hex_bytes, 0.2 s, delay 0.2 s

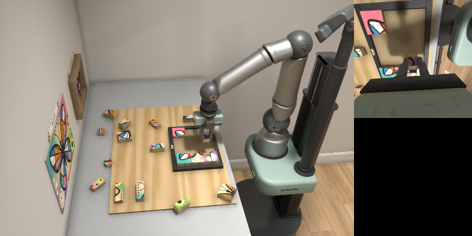R 127 982 1089, -1 100 1, 99 1 14, 26. Base. Camera 1066, 0 63 78, 100 -1 0

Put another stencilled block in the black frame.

7BB82E85C7FF7F8810D12800800800
